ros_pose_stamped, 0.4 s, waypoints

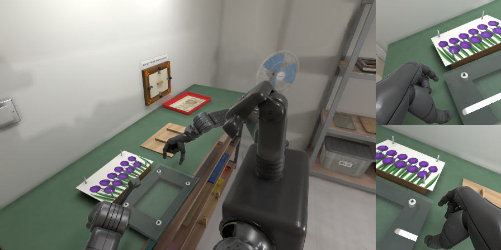R 439 -160 59, 1 34 -94, 100 0 1, 45, tips 15 6 124, 15 88 125, 6 44 74, -10 40 66, -22 39 59. L 436 185 59, 1 -35 -94, -100 -1 -1, 46, tips 15 -5 125, 15 -88 126, 6 -44 74, -10 -40 66, -22 -39 60. Base. Camera 43 441 652, 41 -76 -50, -88 -48 1
right_pose: {position: {x: 0.4389, y: -0.1598, z: 0.0592}, orientation: {x: -0.695, y: -0.697, z: -0.126, w: 0.121}}
right_gripper: {position: 0.0453}
right_thumb: {thumb_x: 0.0150, thumb_y: 0.0058, thumb_z: 0.1244}
right_index: {index_x: 0.0150, index_y: 0.0884, index_z: 0.1255}
right_middle: {middle_x: 0.0056, middle_y: 0.0438, middle_z: 0.0742}
right_ring: {ring_x: -0.0097, ring_y: 0.0402, ring_z: 0.0658}
right_little: {little_x: -0.0217, little_y: 0.0393, little_z: 0.0595}
left_pose: {position: {x: 0.4355, y: 0.1851, z: 0.0589}, orientation: {x: 0.699, y: -0.692, z: 0.129, w: 0.123}}
left_gripper: {position: 0.0457}
left_thumb: {thumb_x: 0.0152, thumb_y: -0.0052, thumb_z: 0.1248}
left_index: {index_x: 0.0149, index_y: -0.0881, index_z: 0.1257}
left_middle: {middle_x: 0.0061, middle_y: -0.0437, middle_z: 0.0743}
left_ring: {ring_x: -0.0101, ring_y: -0.0401, ring_z: 0.0658}
left_little: {little_x: -0.0216, little_y: -0.0389, little_z: 0.0599}
base: {forward: 0.0000, left: 0.0000, turn_left: 0.000}

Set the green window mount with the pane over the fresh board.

right_pose: {position: {x: 0.4046, y: -0.1633, z: 0.0593}, orientation: {x: -0.695, y: -0.695, z: -0.132, w: 0.132}}
right_gripper: {position: 0.0455}
right_thumb: {thumb_x: 0.0149, thumb_y: 0.0055, thumb_z: 0.1244}
right_index: {index_x: 0.0150, index_y: 0.0886, index_z: 0.1255}
right_middle: {middle_x: 0.0066, middle_y: 0.0437, middle_z: 0.0742}
right_ring: {ring_x: -0.0098, ring_y: 0.0403, ring_z: 0.0652}
right_little: {little_x: -0.0213, little_y: 0.0393, little_z: 0.0590}
left_pose: {position: {x: 0.4017, y: 0.1869, z: 0.0588}, orientation: {x: 0.697, y: -0.692, z: 0.134, w: 0.134}}
left_thumb: {thumb_x: 0.0152, thumb_y: -0.0051, thumb_z: 0.1249}
left_index: {index_x: 0.0149, index_y: -0.0885, index_z: 0.1257}
left_middle: {middle_x: 0.0061, middle_y: -0.0444, middle_z: 0.0739}
left_ring: {ring_x: -0.0104, ring_y: -0.0402, ring_z: 0.0656}
left_little: {little_x: -0.0209, little_y: -0.0389, little_z: 0.0595}
